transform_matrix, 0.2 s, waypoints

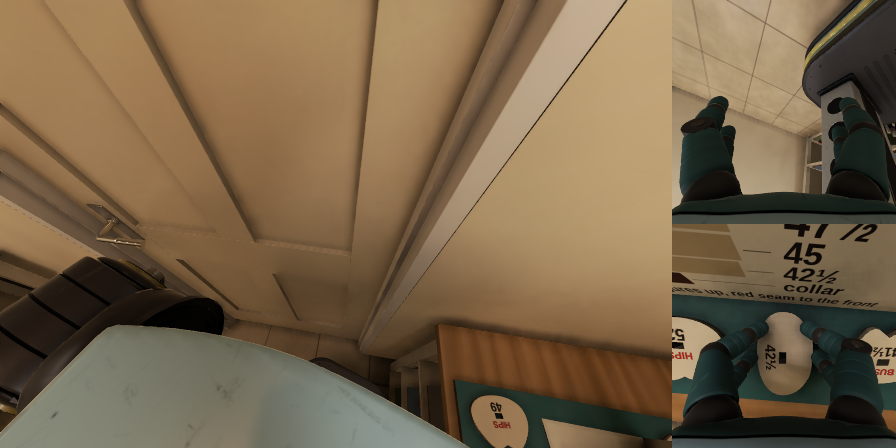R 171 -638 889, -10 22 -97, 93 35 -2, 31, tips 19 -23 131, 19 24 130, -19 39 131, -19 -38 131. L -79 288 504, -42 -12 -90, 62 -76 -19, 112, tips 19 66 131, 19 -66 131, -19 -66 131, -19 66 131. Base. Head 25 53. Camera 118 29 1474, 54 25 -80, 42 -91 0
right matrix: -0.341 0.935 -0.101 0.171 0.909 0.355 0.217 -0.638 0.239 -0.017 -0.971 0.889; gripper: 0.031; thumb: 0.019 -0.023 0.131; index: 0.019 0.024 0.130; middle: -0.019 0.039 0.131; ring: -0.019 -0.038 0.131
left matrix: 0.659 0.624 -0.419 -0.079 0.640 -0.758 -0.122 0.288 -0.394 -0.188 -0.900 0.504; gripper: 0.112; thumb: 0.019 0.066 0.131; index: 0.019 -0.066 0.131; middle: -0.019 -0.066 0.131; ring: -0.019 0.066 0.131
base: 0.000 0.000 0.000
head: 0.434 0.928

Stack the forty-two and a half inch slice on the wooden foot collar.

right matrix: -0.341 0.935 -0.101 0.171 0.909 0.355 0.217 -0.638 0.239 -0.017 -0.971 0.902; gripper: 0.017; thumb: 0.019 -0.018 0.129; index: 0.019 0.018 0.129; middle: -0.019 0.029 0.130; ring: -0.019 -0.030 0.130
base: 0.000 0.000 0.001
